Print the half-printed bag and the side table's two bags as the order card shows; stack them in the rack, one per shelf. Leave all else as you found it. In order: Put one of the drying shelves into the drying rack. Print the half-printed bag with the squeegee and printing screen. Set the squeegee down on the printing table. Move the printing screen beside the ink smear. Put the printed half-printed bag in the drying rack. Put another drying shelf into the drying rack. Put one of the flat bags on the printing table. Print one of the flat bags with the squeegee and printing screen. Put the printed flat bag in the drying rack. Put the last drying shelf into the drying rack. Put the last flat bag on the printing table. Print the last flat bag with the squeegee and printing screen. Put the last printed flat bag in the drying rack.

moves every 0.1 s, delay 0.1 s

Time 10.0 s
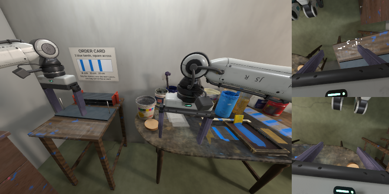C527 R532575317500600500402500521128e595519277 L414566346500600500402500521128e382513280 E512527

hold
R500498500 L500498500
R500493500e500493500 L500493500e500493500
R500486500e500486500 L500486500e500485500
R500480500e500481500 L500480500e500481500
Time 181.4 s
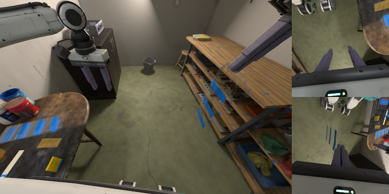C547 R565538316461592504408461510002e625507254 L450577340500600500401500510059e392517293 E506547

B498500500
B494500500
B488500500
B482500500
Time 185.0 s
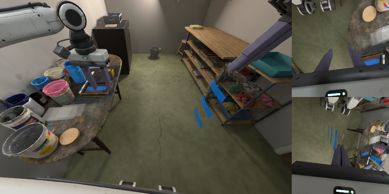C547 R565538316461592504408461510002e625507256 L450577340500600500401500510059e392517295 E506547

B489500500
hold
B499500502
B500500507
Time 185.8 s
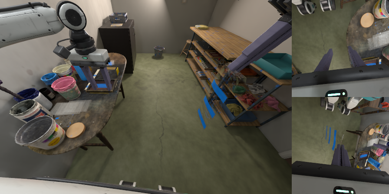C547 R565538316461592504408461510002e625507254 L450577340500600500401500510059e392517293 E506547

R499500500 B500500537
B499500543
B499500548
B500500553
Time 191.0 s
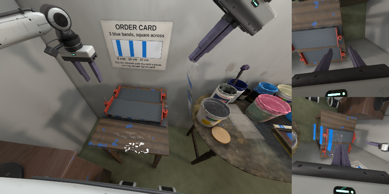C547 R538538334451587507414450513002e613504270 L431579361503599513401501513059e388521290 E506547

R454501527501502507500e475503522 L469503535507502499500
R452502523501502508500e475503521 L469503535508501499500
R450504519502502508500 L470504533507501500500
R450505516503502509500 L473503530506501500500
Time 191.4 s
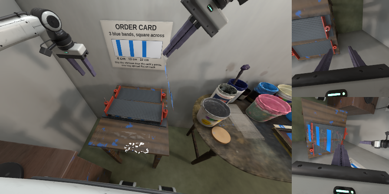C547 R517539346442581510420441515002e601504280 L417581376504597523401501516059e388523291 E506547

R449506512502501509500 L480502523505501500500
R448507509502501510500 L487500516504501500500
R447508507503501510500e481510513 L493500508
R448508507503501510500e479509512
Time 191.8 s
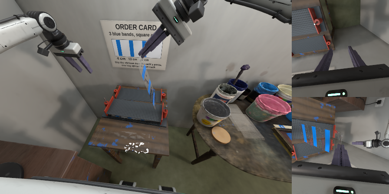C547 R494542351432572513429431514002e591509288 L409582386505596528402500518059e390525293 E506547

R448508507502501510500e477511512
R449508507502501509500
R449510507502501507500
R450511508502500506500
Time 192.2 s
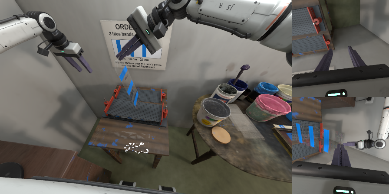C547 R467546354422561516440421512002e576515295 L409582386505596529402500518059e390525293 E506547

R453512508
R459514507
R473515505
R489515503
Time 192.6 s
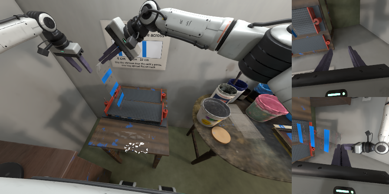C547 R450552357421559516443419512002e561520298 L409582386505596529402500518059e390525293 E506547

R511516499
R529518495
R542519494e545505496
R545522492
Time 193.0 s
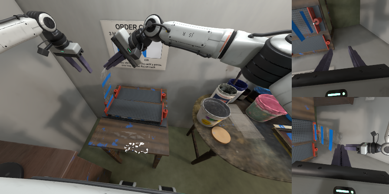C547 R458559356420558517443419511002e567522298 L409582386505596529402500518059e390525293 E506547

R536528493499500497500
R525537495498500494500
R514544497498500491500
R508548498497500489500
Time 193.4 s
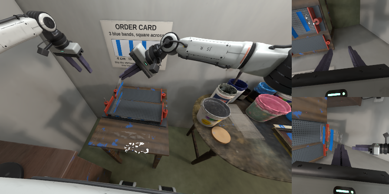C547 R472573354424563516438422513002e582526296 L409582386505596529402500518059e390525293 E506547

R507549498497500487500
R512548497497500485500e483499504
R526540494497500485500e494493501
R541532493497500484500
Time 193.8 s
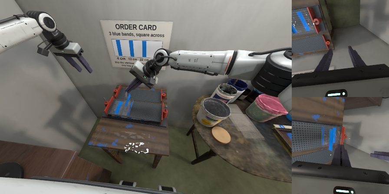C547 R477594352438578512424437516002e577528297 L409582386505596529402500518059e390525293 E506547

R547532492497500483500
R546535491496500482500
R544537491496500482500
R542538492497500481500
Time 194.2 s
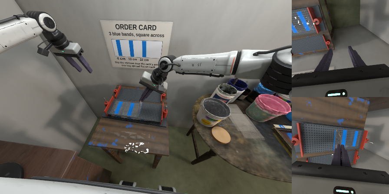C547 R497609348460591508411459519002e579525297 L409582386505596529402500518059e390525293 E506547

R537538493497500481500
R532535494496500482500e479504505
R525531495496500482500
R517526496497500483500
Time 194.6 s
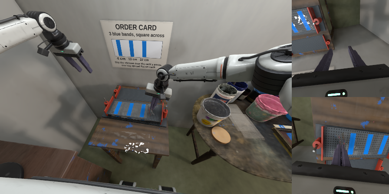C547 R513626345487599502403487520002e574527298 L409582386505596529402500518059e390525293 E506547

R509520497498500489500
R504512499
R501507500
R500504500
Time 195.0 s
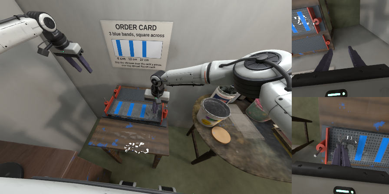C547 R516633344500600500402500520002e565530299 L409582386505596529402500518059e390525293 E506547

hold
hold
R505503498500500500524
R509503497
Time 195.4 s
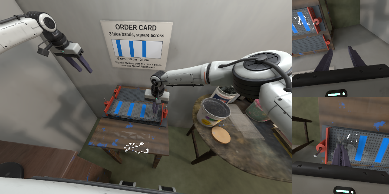C547 R517633344500600500402500520002e565531299 L409582386505596529402500518059e390525293 E506547

R508503498
hold
hold
R500501499
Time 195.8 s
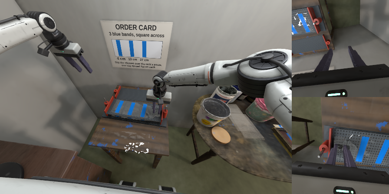C547 R519633344500600500402500521025e568530299 L409582386505596529402500518059e390525293 E506547

R500491500
R500479500
R500466500
R500459500
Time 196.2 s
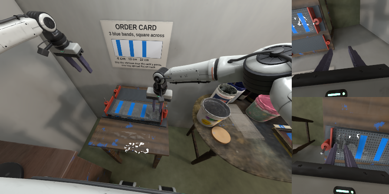C547 R519625344500600500402500520026e569525298 L409582386505596529402500518059e390525293 E506547

R500458500e504474495
R500462500
R500471500
R500480500
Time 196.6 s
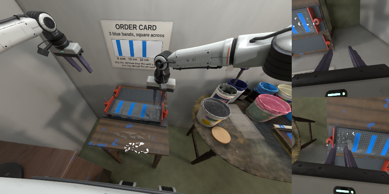C547 R519609344500600500402500521026e571516297 L409582386505596529402500518059e390525293 E506547

R499490500
hold
hold
hold
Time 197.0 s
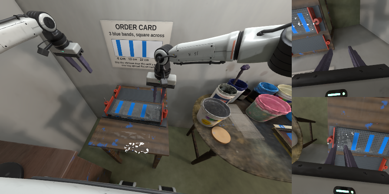C547 R519606344500600500402500521026e571514296 L409582386505596529402500518059e390525293 E506547

R501500500
Re500501499 L500499500e500500499
R500499500e500504498 Le501503499
Re500507498 Le502508500
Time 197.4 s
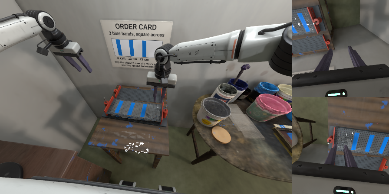C547 R519604344500600500402500521026e572513296 L409580386505596529402500518059e390524293 E506547

Re501508497 Le502510501
R500500500e501508497 L500500500e502509500
Re500508498 Le502508500
L501500500
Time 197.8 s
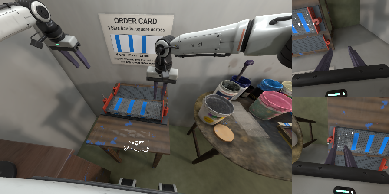C547 R519598344500600500402500520026e572509294 L409573386505596529402500518059e391521293 E506547

R500500501e500503499 Le501503500
hold
hold
hold
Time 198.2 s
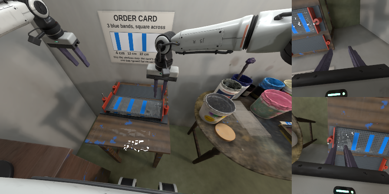C547 R519595344500600500402500521026e572509294 L409571386505596529402500518059e392520294 E506547

hold
R505506511502499499504 L507512505501499500500
R509512524505499499511 L515525509
R513517534508498499500 L522535513501499500500
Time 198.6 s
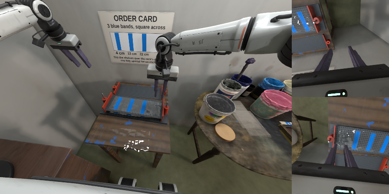C547 R520597347501600502402500520026e572509295 L411575387505595530401500517059e392521294 E506547

R515520539510498499517 L526539515502499499500
R516520542510498499500 L527541515503499499500
R516521543510498498507 L527541516503499500500e516515513
R516521544511498498500 L527542516502499500500e520514513
